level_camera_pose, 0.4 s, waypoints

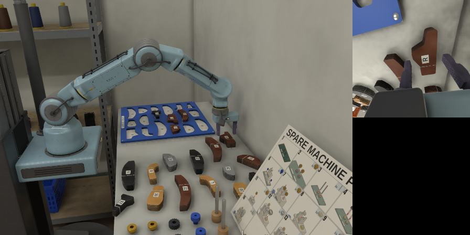R 169 543 1174, 0 100 0, 99 0 15, 59. Base. Camera 1367, -1 37 93, 100 3 0
R542636543500600500599500515059 B500500500

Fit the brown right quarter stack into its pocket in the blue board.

R542641543
